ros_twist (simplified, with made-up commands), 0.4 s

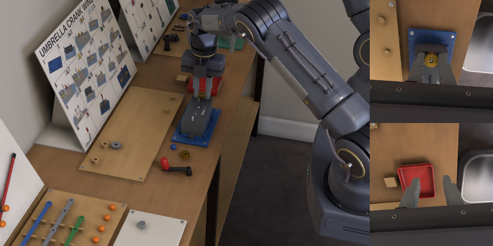R 493 -353 110, 0 0 -100, -100 -3 0, 38. L 502 -155 70, 0 0 -100, -100 -3 0, 21. Base. Camera 147 1218 1010, 23 -77 -59, -96 -29 1

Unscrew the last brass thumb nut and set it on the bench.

right_twist: {linear: {x: 0.000, y: 0.000, z: 0.000}, angular: {x: 0.00, y: 0.00, z: 0.00}}
right_gripper: {position: 0.038}
left_twist: {linear: {x: 0.002, y: 0.002, z: 0.000}, angular: {x: 0.02, y: 0.01, z: 2.22}}
left_gripper: {position: 0.015}
cmd_vel: {linear: {x: 0.000, y: 0.000}, angular: {z: 0.000}}
